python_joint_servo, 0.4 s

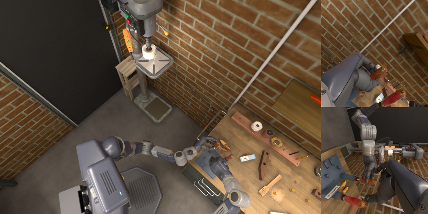R joints 25 86 -45 62 105 -88 -101, 598 -58 252, 57 41 -71, -58 81 0, 47, tips 15 4 124, 15 89 126, 6 43 74, -10 40 66, -22 39 60. L joints 2 37 -38 93 -43 -58 138, 655 42 189, 87 -49 -5, -49 -87 -7, 16, tips 15 -30 124, 20 -62 126, 5 -61 126, -13 -60 121, -28 -56 109. Torso joints 519. Base. Camera 252 -101 1295, 14 41 -90, 93 -36 -1
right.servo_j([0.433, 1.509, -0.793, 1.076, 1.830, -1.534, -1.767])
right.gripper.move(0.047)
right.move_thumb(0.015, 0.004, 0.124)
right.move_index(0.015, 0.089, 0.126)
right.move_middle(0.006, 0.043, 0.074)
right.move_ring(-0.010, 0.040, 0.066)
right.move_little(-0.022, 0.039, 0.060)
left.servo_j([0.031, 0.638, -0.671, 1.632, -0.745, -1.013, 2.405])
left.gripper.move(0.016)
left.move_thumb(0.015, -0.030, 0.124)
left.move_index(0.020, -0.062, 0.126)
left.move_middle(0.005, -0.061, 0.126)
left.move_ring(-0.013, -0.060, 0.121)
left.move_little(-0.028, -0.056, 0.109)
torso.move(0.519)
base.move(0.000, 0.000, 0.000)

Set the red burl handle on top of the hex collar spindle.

right.servo_j([0.433, 1.509, -0.793, 1.077, 1.830, -1.534, -1.766])
right.move_thumb(0.014, 0.004, 0.124)
right.move_index(0.015, 0.089, 0.125)
right.move_little(-0.021, 0.039, 0.060)
left.servo_j([0.046, 0.641, -0.699, 1.629, -0.747, -1.019, 2.423])
left.gripper.move(0.002)
left.move_thumb(0.017, -0.063, 0.110)
left.move_index(0.020, -0.042, 0.118)
left.move_middle(0.005, -0.051, 0.122)
left.move_ring(-0.013, -0.056, 0.119)
